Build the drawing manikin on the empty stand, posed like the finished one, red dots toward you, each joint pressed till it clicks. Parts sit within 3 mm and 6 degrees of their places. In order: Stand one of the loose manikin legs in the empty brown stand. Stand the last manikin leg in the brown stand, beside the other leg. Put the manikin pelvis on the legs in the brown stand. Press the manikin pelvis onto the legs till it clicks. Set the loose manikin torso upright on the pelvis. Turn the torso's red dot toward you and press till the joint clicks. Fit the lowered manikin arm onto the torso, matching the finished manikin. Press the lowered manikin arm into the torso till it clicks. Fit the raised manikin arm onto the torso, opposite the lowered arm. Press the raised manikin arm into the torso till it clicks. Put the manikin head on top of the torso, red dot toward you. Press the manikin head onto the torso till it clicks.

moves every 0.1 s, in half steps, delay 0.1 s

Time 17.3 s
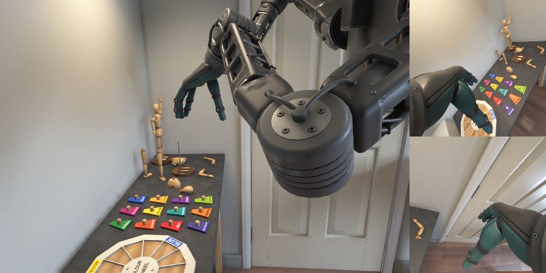C517 R541555539497600500551502586096t515488623i521606624m504606625r487607622e585439534 L497537422501600503585501447096t515512623i521394624m504394625r487393622e528528325

hold
Rm500498500
Ri498500500m500481499r500489501
Ri496500500m500456485r500458494
Ri495500500m502445462r502437467
Rm502458456r503449447
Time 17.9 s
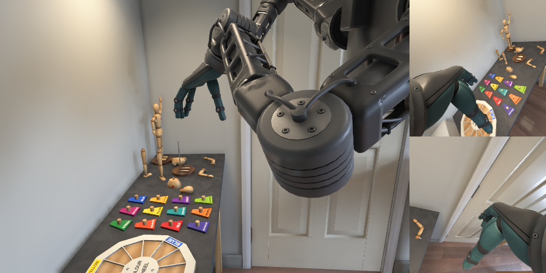C517 R541555539497600500551502586081t515488623i517606624m504562610r488563614e585439534 L497537422501600503585500447096t515512623i521394624m504394625r487393622e528528325

Ri498500500m502482469r502477457
Rr501496479
Rm500499494r500499493
Rm500500495r500500495
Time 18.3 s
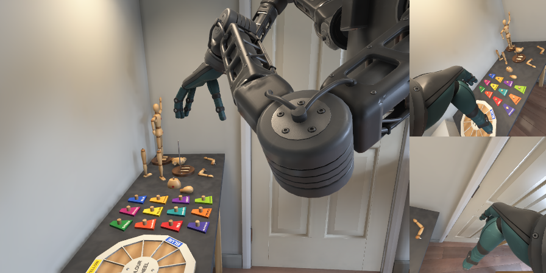C517 R541555539497600500551502586072t515488623i516605624m506544578r490540570e585439534 L497537422501600503585500447096t515512623i521394624m504394625r487393622e528528325

L508512499
L521530499
L537552497
L549568494
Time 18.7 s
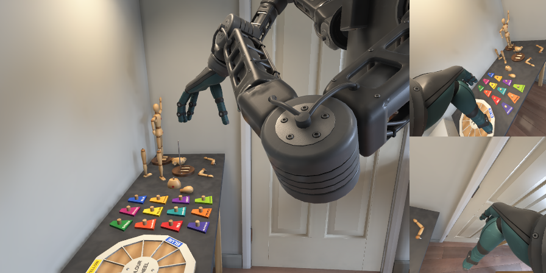C517 R541555539497600500551502586072t515488623i516605624m506544574r490540567e585439534 L501543421501600503585500447096t515512623i521394624m504394625r487393622e531531323

L555578494
L555578494
L547566495
L537552495
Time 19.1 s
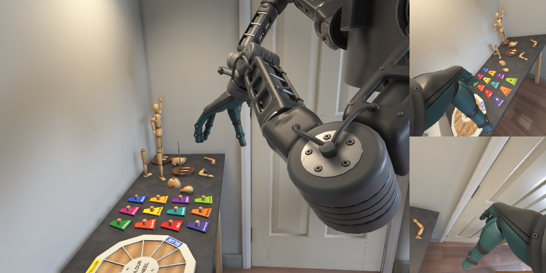C517 R541555539497600500551502586072t515488623i516605624m506544574r490540567e585439534 L512558420501600503585500447096t515512623i521394624m504394625r487393622e539538318

L523532498
hold
hold
hold
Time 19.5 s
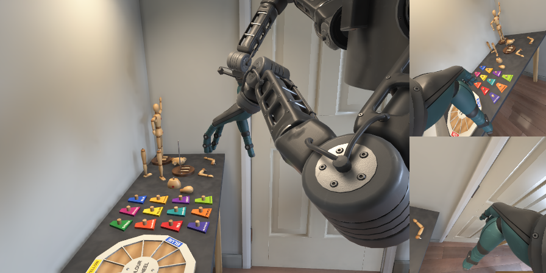C517 R541555539497600500551502586072t515488623i516605624m506544574r490540567e585439534 L514562420501600503585501447096t515512623i521394624m504394625r487393622e541540317

hold
B500500505
B500500517
B500500534
B500500550
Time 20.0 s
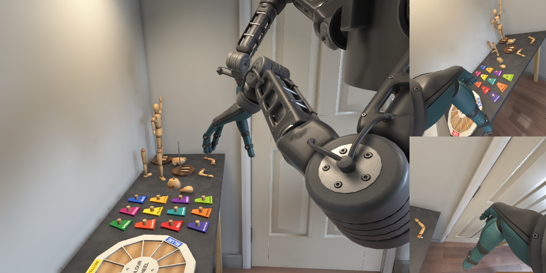C517 R537555537497600500548502588072t515488623i516605624m506544574r490540567e580439533 L514562417501600503586500449096t515512623i521394624m504394625r487393622e545540314

B500500563
B500500571
B500500573
B500500570
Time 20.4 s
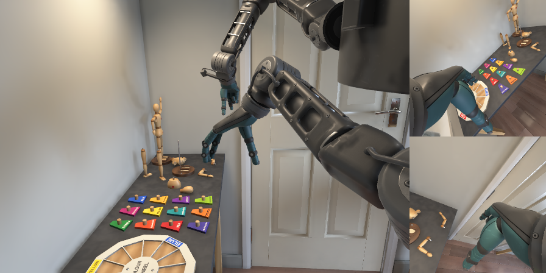C517 R515555521497600499531502595072t515488623i516605624m506544574r490540567e556439524 L514562399501600503594500466096t515512623i521394624m504394625r487393622e565540303

B500500563
B500500551
B500500536
B500500518
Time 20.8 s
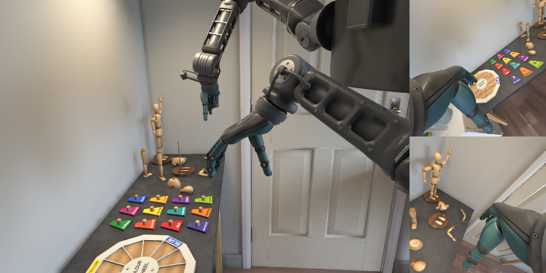C517 R497555503497600499515501599072t515488623i516605624m506544574r490540567e539439515 L517562383500600503598500482096t515512623i521394624m504394625r487393622e581540297

hold
hold
hold
hold
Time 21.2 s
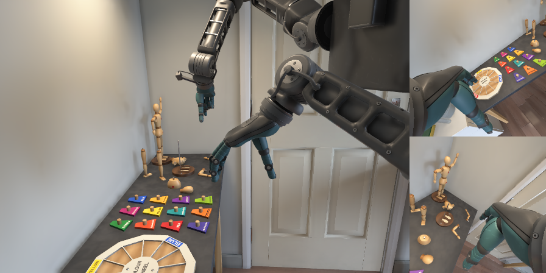C517 R496555502497600499513502599072t515488623i516605624m506544574r490540567e539439514 L518562382500600503599500484096t515512623i521394624m504394625r487393622e582540297

hold
R500504500 L500504500
R500514500e500514500 L500514500e500514500
R500528500e500530500 L500530500e500530500
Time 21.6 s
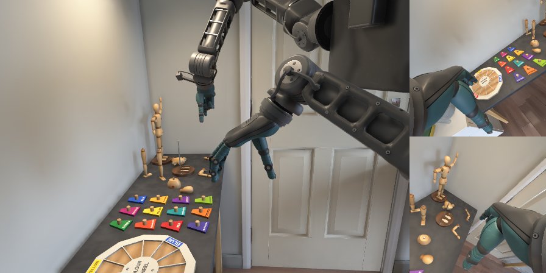C517 R495556501497600499513502599072t515488623i516605624m506544574r490540567e538440514 L517563382500600503599501484096t515512623i521394624m504394625r487393622e582540297

R500542500e500542500 L500542500e500542500
R500552500e496548500 L500550500e504546499
R500556500e494550500 L500554500e504548500
R502550499e496548500 L502550499e502546499
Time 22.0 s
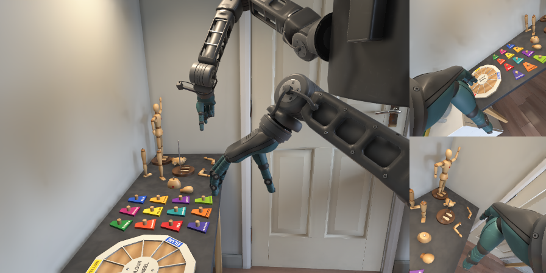C517 R495566501497600499513502599072t515488623i516605624m506544574r490540567e537450514 L517573381500600503599500484096t515512623i521394624m504394625r487393622e583550297

R500542500e500544500 L500544500e500544500
R500540500e502542499 L500542500e500542500
R500542500e500542500 L500542500e500542500
R500544500e500544500 L500542500e500542500
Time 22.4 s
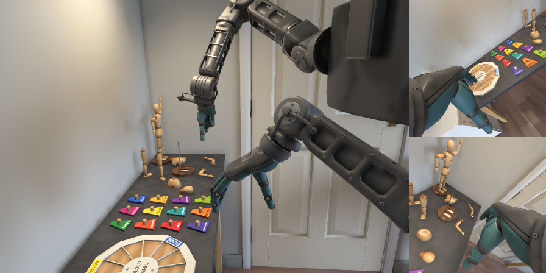C517 R495575501497600499513502599072t515488623i516605624m506544574r490540567e537459514 L518582382500600503599500484096t515512623i521394624m504394625r487393622e583558297

R500542500e500544500 L500542500e500544500
R500540500e503542501 L500540500e498542501
R500540500e502540499 L500540500e498542501
R500544500e500544500 L500542500e500544500
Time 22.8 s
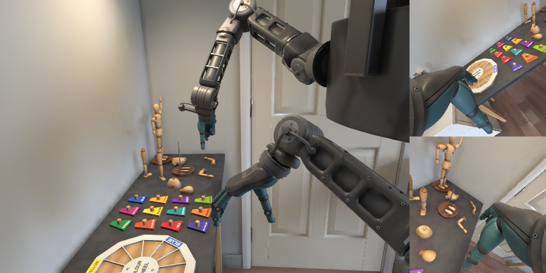C517 R495584501497600499513502599072t515488623i516605624m506544574r490540567e538467514 L518591381500600503599500484096t515512623i521394624m504394625r487393622e583567297

R500544500e500544500 L500544500e500544500
R501538502e504540500 L501538502e498542501
R500524500e509530501 L500526500e494534500
R500510500 Le496518500
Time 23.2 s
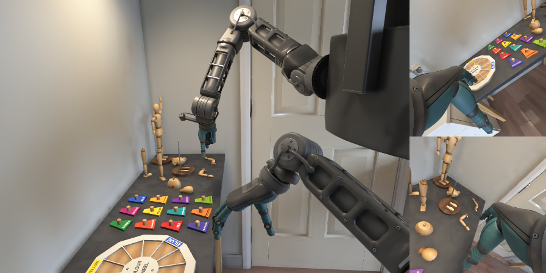C517 R496591502497600499513502599072t515488623i516605624m506544574r490540567e538475514 L518599382500600503599500484096t515512623i521394624m504394625r487393622e582576297

hold
hold
hold
hold
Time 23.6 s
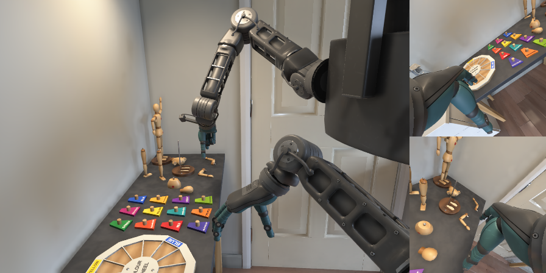C517 R496592502497600499513502599072t515488623i516605624m506544574r490540567e539476514 L518599382500600503599500484096t515512623i521394624m504394625r487393622e582576297

R477500513500496506500t500505501i500495501e509518524
R453498528500490513500t500512501i500489501e515526535
R430496546499488515500t500513501i500487501
R416494555500486517500t500513500i500487500
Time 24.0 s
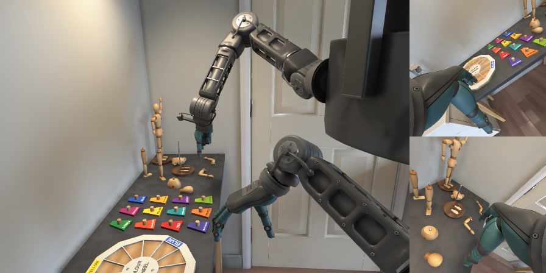C517 R487591507490600498508502600056t515498624i516595625m506544574r490540567e541479519 L518599382500600503599500484096t515512623i521394624m504394625r487393622e582576297

R409494560501484519500t500512500i500487500
R407494561501484521500t500513500i500487500
R407496561501486519500t500513500i500487500
R407498559501486519500t500512500i500495500
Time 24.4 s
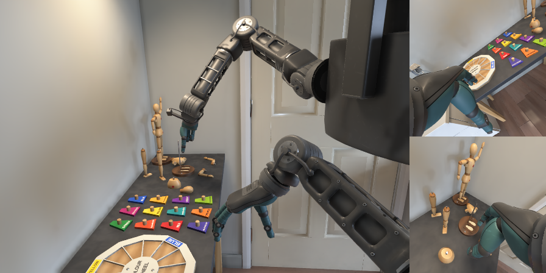C517 R467589519478597497497503600033t515513624i516579625m506544574r490540567e541483522 L518599382500600503599500484096t515512623i521394624m504394625r487393622e582576297

R410498555501484521500t500503500i500495500
R417502553501484519500t500501500i500497500
R436514539501488515500t500502500
R455522523502494510500t501511498i501490498m500500499r500500499
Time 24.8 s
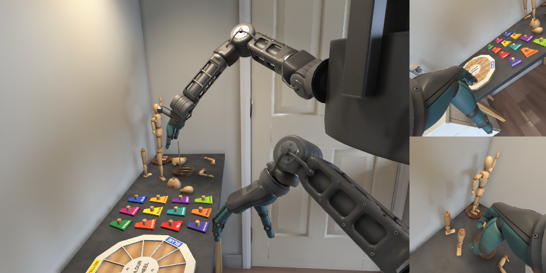C517 R450590529467594494486501599025t515518624i516574625m506544574r490540567e539489524 L518599382500600503599500484096t515512623i521394624m504394625r487393622e582576297

R478520508t500503500i499499500m501500500
Rt501514497i501486497m500500499r500500498
Rt499496501i499504501m500500501r500500501
Rr500500501
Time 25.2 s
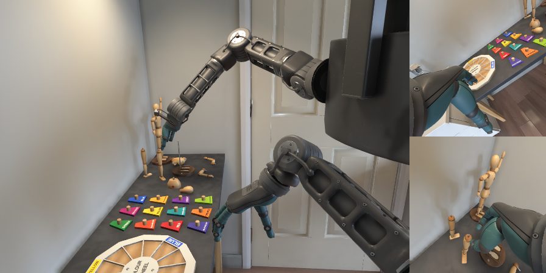C517 R447592530465593494485500599010t516529623i516564624m506544574r490540565e537492524 L518599382500600503599500484096t515512623i521394624m504394625r487393622e582576297

R499502498501498502500
R494512496499496503500
R489524493499496503500
R487530494
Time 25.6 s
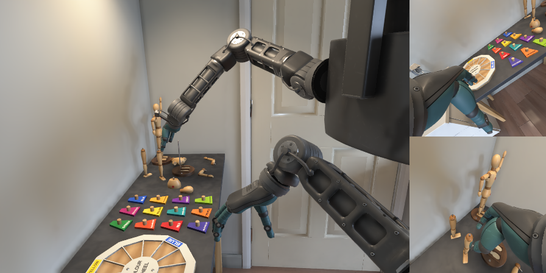C517 R446594529464593493483500599022t515521624i515572625m506544575r490540566e536494524 L518599382500600503599500484096t515512623i521394624m504394625r487393622e582576297

R488528496500498500500
R491524499
R493520498
R496514500
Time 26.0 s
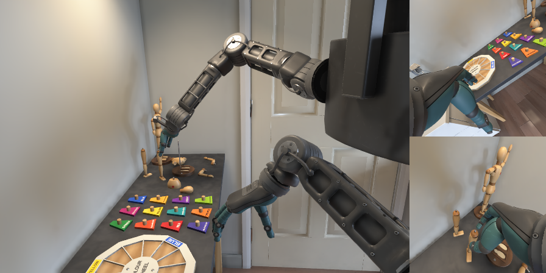C517 R444600528464593493482501598022t515521624i515572625m506544575r490540566e532497523 L518599382500600503599500484096t515512623i521394624m504394625r487393622e582576297

hold
hold
hold
Rt500506500i500495500
hold
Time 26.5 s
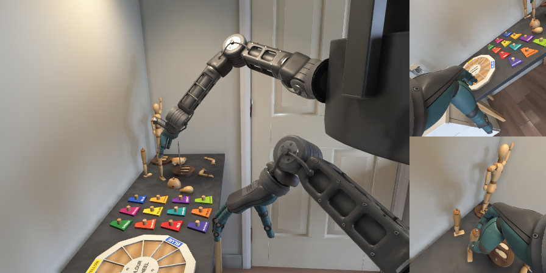C517 R443600528464593493482501598021t515522625i515572625m506544575r490540566e532497523 L518599381500600503599500484096t515512623i521394624m504394625r487393622e582576297

Rt500506500
Rt500505500i500495500
Rt500505500i500495500
Rt500505500i500495500
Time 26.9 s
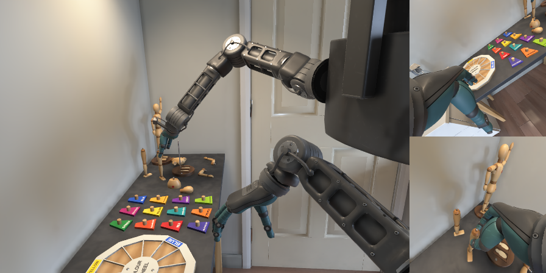C517 R443600528464593493482501598010t515529625i515565625m506544575r490540566e532497523 L518599381500600503599500484096t515512623i521394624m504394625r487393622e582576297

Rt500504500i500495500
Rt500501500i500499500
Rt500505498i500495498m500500499r500500499
Rt501509497i501491497m500500497r500500497
Rt501512496i502489496
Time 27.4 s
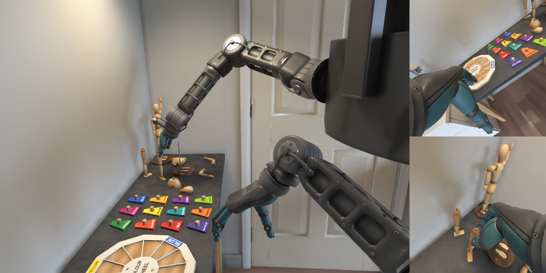C517 R443600528464593493482501598007t515531624i515563625m506544574r490540566e532497523 L518599381500600503599500484096t515512623i521394624m504394625r487393622e582576297

Ri502490497m500500497r500500497
R500494500m500500497r500500497
R500484500i501490497m500500497
R500478500m500500497r500500497
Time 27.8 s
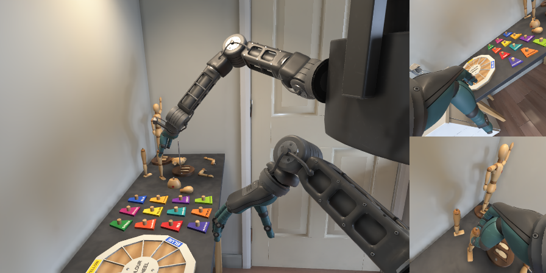C517 R443600528464593493482501598006t515532624i516563625m506544570r490540562e533497523 L518599381500600503599500484096t515512623i521394624m504394625r487393622e582576297

R498476501
R498480501m500500497r500501497
hold
hold
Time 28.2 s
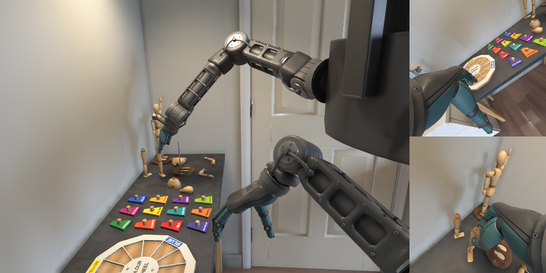C517 R443595528464593493482501598006t515532624i515563625m506544567r490541559e534495523 L518599381500600503599500484096t515512623i521394624m504394625r487393622e582576297

Rm500500497r500501498
hold
R506490500499498498500
R518474502497494497500m500501498r500501499
